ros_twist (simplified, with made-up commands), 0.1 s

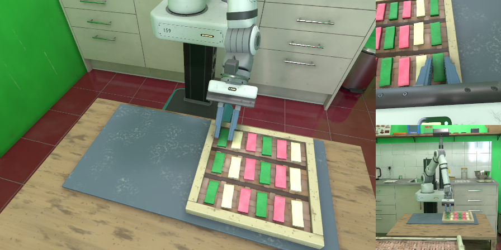R 586 268 818, 70 3 -72, 4 -100 0, 21. Camera 955 308 1242, -64 -23 -73, -31 95 -2

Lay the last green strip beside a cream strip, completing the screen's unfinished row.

twist: {linear: {x: 0.004, y: -0.001, z: -0.003}, angular: {x: 0.00, y: 0.00, z: 0.00}}
gripper: {position: 0.017}
